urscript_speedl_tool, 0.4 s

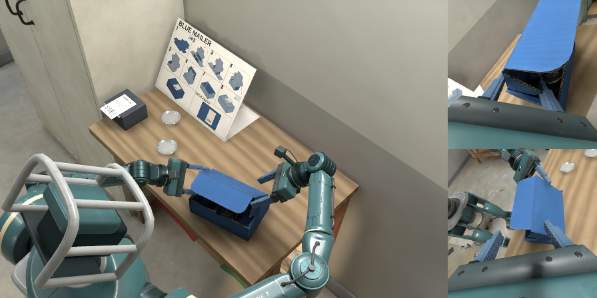R 100 1112 780, -73 68 9, 24 13 96, 87. L -65 1219 899, 89 42 19, -18 69 -70, 66. Base. Camera 1340, 0 76 65, 100 0 0

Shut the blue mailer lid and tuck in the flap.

speedl(in_tool([0.086, 0.053, 0.127, 0.42, -0.14, 0.10]), a=5) # right
rq_move(30) # right
speedl(in_tool([0.000, 0.000, 0.000, 0.00, 0.00, 0.00]), a=5) # left
rq_move(117) # left
set_base([0.000, 0.000, 0.000])
